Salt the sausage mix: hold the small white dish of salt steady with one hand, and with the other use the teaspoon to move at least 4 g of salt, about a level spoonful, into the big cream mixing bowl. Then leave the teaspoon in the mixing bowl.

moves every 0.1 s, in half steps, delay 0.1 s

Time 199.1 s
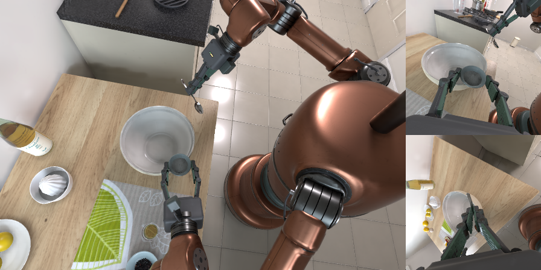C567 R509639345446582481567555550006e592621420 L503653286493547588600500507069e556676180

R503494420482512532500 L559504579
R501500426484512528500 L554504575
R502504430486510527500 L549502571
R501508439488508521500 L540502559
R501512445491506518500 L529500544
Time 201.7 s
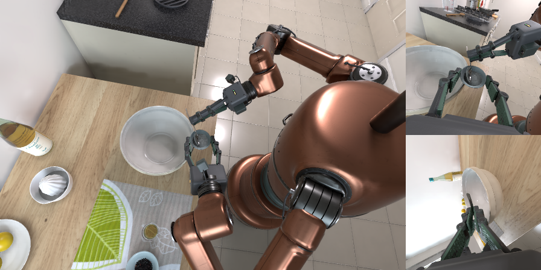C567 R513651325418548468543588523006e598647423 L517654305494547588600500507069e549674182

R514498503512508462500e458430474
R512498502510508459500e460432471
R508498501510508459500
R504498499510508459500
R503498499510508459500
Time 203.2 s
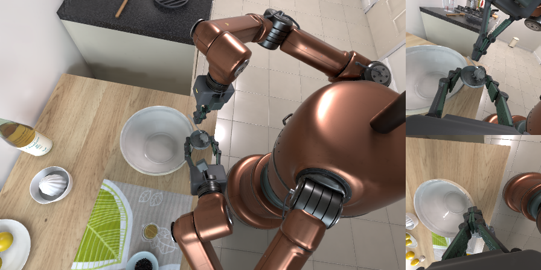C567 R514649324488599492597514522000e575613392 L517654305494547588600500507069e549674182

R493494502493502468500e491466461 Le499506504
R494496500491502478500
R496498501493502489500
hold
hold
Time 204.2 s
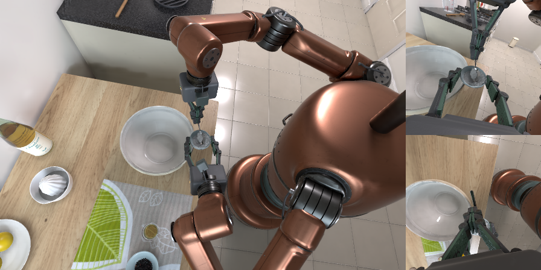C567 R513649325504599487598499521000e573609387 L517654305494547588600500507069e549675182

hold
hold
hold
hold
hold
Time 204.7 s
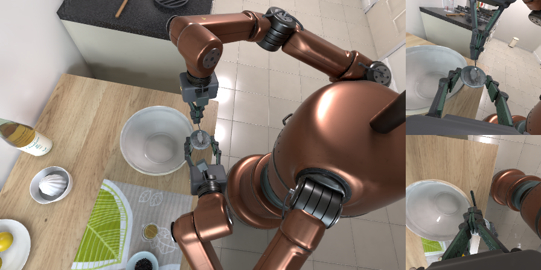C567 R513649325504599487598499521000e573609387 L517654305494547588600500507069e549674182

hold
hold
hold
hold
hold
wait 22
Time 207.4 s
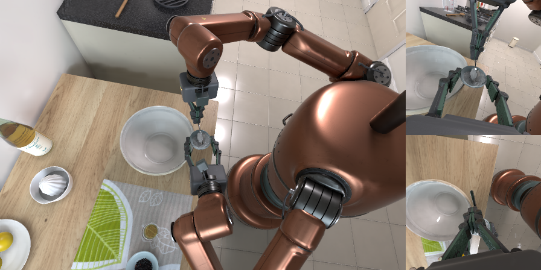C567 R513649325504599487598499521000e573609387 L517654305494547588600500507069e549674182

hold
hold
hold
hold
hold
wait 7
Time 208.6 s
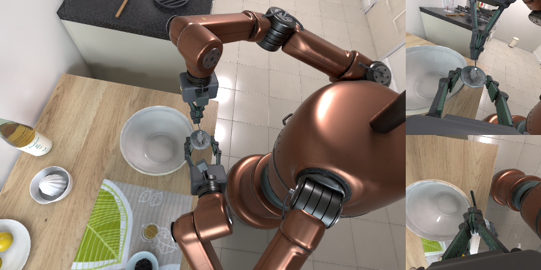C567 R513649325504599487598499521000e573609387 L517654305494547588600500507069e549674182

hold
hold
hold
hold
hold
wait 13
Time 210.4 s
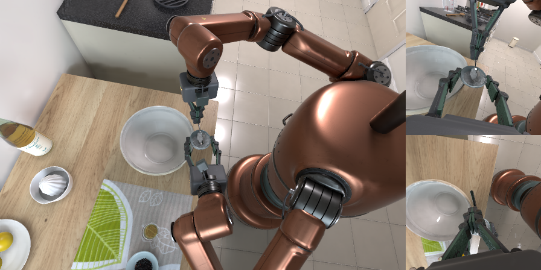C567 R513649325504599487598499521000e573609387 L517654305494547588600500507069e549674182

hold
hold
hold
hold
hold
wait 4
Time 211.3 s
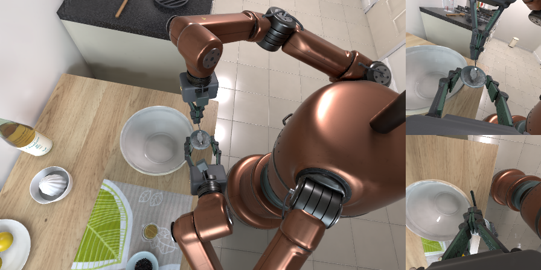C567 R513649325504599487598499521000e573609387 L517654305494547588600500507069e549674182

hold
hold
hold
hold
hold
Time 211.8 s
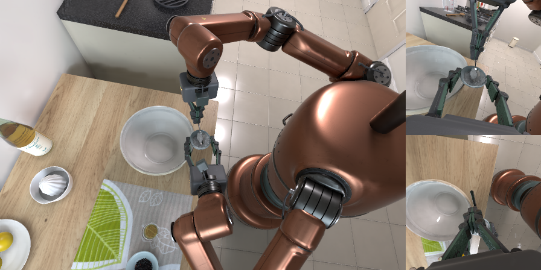C567 R513649325504599487598499521000e573609387 L517654305494547588600500507069e549674182

hold
hold
hold
hold
hold
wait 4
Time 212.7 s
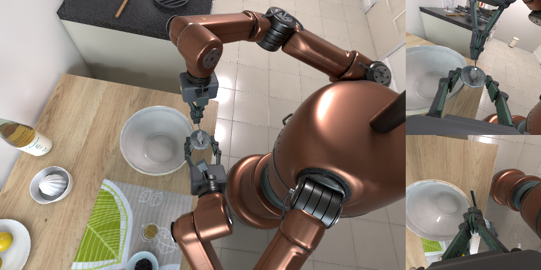C567 R513649325504599487598499521000e573609387 L517654305494547588600500507069e549674182

hold
hold
hold
hold
hold
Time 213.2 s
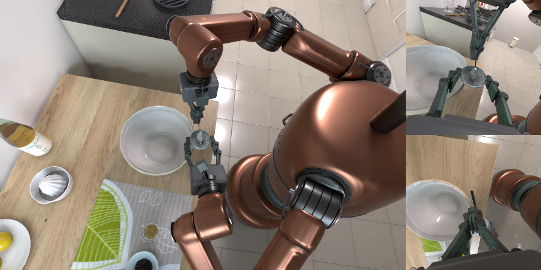C567 R513649325504599487598499521000e573609387 L517654305494547588600500507069e549674182

hold
hold
hold
hold
hold
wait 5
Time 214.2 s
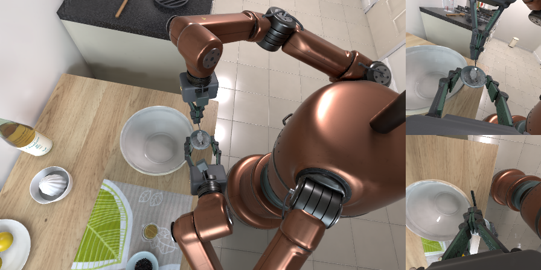C567 R513649325504599487598499521000e573609387 L517654305494547588600500507069e549674182

hold
hold
hold
hold
hold
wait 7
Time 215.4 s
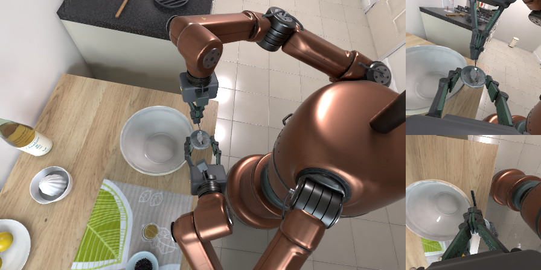C567 R513649325504599487598499521000e573609387 L517654305494547588600500507069e549674182

hold
hold
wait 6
R500494500
R502490501500500500532e501486498
R502486501502500501500e503476497
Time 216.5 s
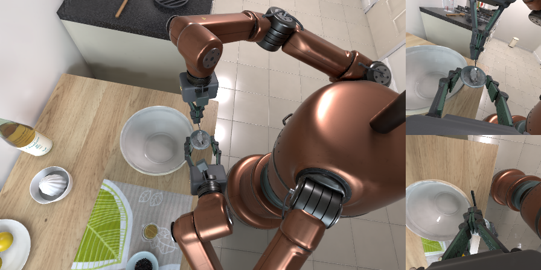C567 R513648325504599487598499521000e573609387 L517654305494547588600500507069e549675182

R503486503506502500500e504478495
R504488506510502502500e503476492
R507494511513504500500e503474492
R508500513515504501500e506470496
R508504513513504500500e507474498
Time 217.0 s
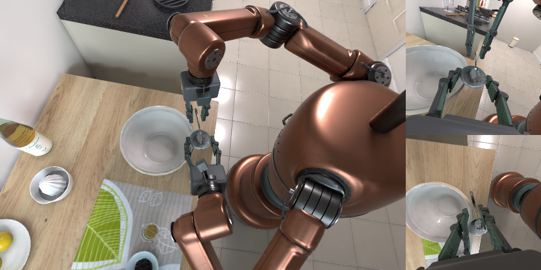C567 R514646326504600494598497519032e574603386 L517654305494547588600500507069e549675182

R507512511510502502500
R504520508506502500496
R502522505
R504520501503500499489
R503514499
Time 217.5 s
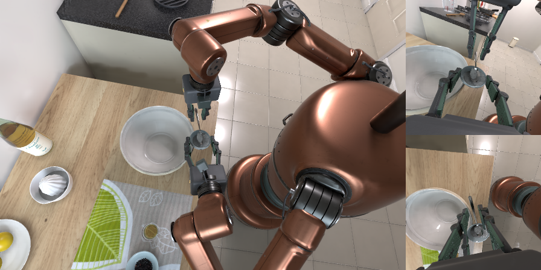C567 R514650328504600499598497517025e575602386 L517654305494547588600500507069e549674182

R503510499500500500500
hold
hold
hold
R500500500500500500480
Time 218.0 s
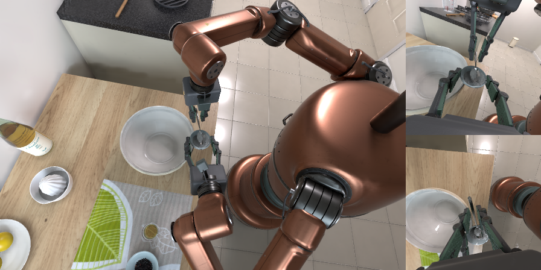C567 R515651328504600499598497517020e575603386 L517654305494547588600500507069e549674182

hold
hold
hold
hold
hold
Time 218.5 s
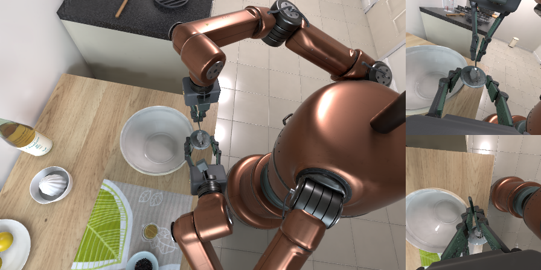C567 R515651328504600499598497517007e574603386 L517654305494547588600500507069e549674182

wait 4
R502498501
R502496501
R502492501
R500488500
R500484500
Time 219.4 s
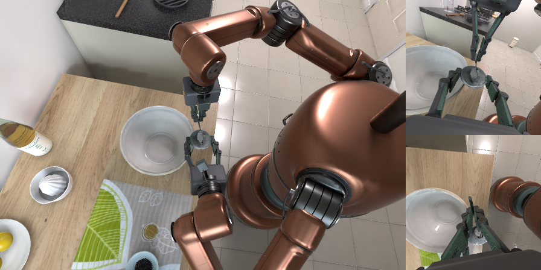C567 R515651328504600499598497517007e575603386 L517654305494547588600500507069e549674182

R500484500
R503486499
R502490501
hold
hold
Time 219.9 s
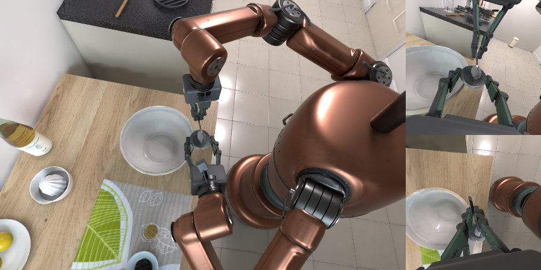C567 R515648328504600499598497517007e575601385 L517654305494547588600500507069e549674182

hold
R497496501497500503500
R494492506491500507500
R483488511488500510500
R474486518484500514500
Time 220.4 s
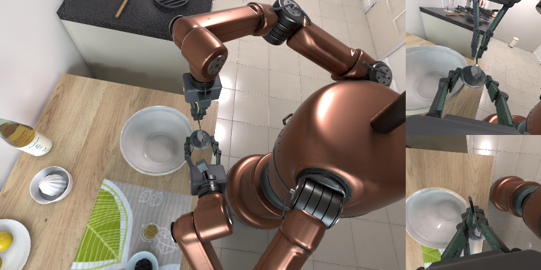C567 R514647328501600496599499517007e576602388 L517654304494547588600500507069e549674182

R460488522485502512500
R451490523489502513500
R442494524493504512500
R439496521499504515500
R436502517503504516500
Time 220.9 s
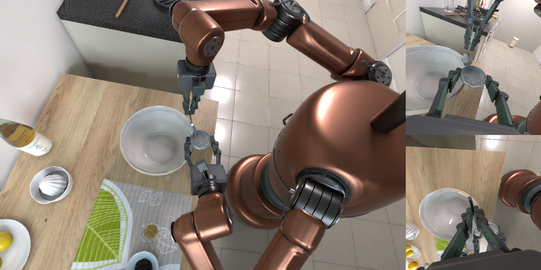C567 R504645333492599488598510516007e576603391 L517654305494547588600500507069e549674182

R440504512508502520500
R443508505511502523500
R449510499515500529500
R456512493518500534500
R461514490521498537500
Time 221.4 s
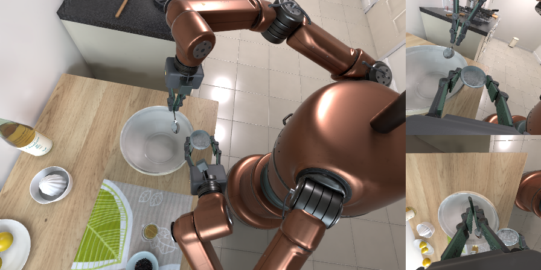C567 R492647335477597495596523515007e576601388 L517654305494547588600500507069e549674182

R464514487520496539500
R467514484522494540500
R472512484520492539500
R476510485520492539500
R479506486521488537500
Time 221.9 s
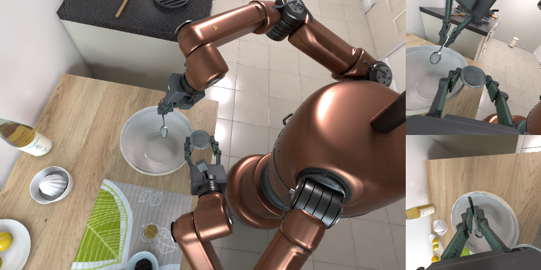C567 R484650332450586509585547524007e577599389 L517654305494547588600500507069e549674182

R483504488521486537500
R488500487521482537500
R490498488521480537500
R493498489519478535500
R493498489520478533500
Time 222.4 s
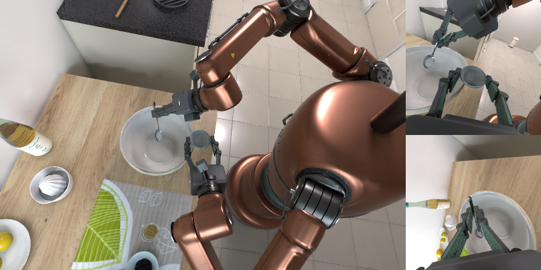C567 R481651329427567514566563542007e578596391 L517654305494547588600500507069e549674182

R495500490520478533500
R496500488521480535500
R496500488521480535500
R498500489519480535500
R500500489517482530500e501504504
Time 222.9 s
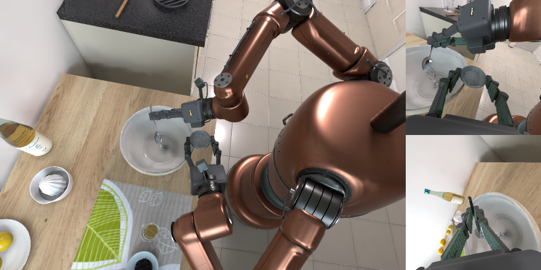C567 R479651326411545510541568561007e579596393 L517654305494547588600500507069e549674182

R501500492513484524500
R500498494509490516500
hold
hold
hold
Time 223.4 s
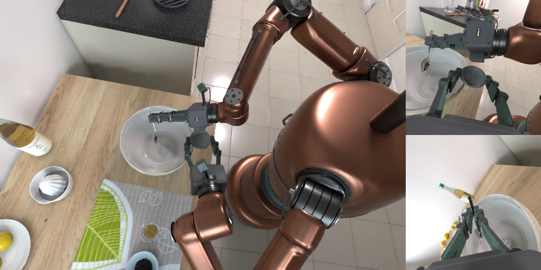C567 R479651325405531505526567569007e579597394 L517654305494547588600500507069e549675182

hold
hold
hold
hold
hold
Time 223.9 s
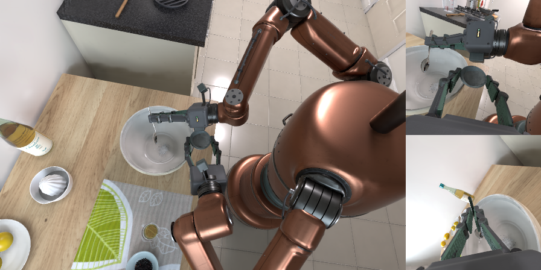C567 R479651325405532505526567569007e579597394 L517654305494547588600500507069e549675182

hold
hold
R507488505495502496500
R515476512488504491500
R526462518479508486500
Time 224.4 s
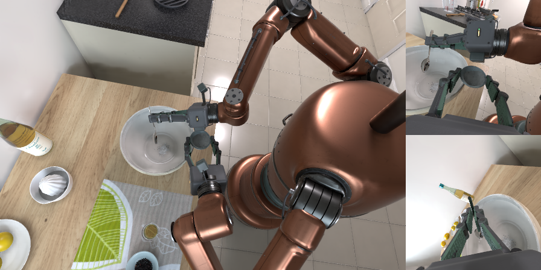C567 R480650326406533505528568567007e580596395 L517654305494547588600500507069e549675182

R535458521474508482500e530468534
R544456518471510479500e533470539
R554458515470512478500e533468537
R565462509468514476500
R573470503470514477500
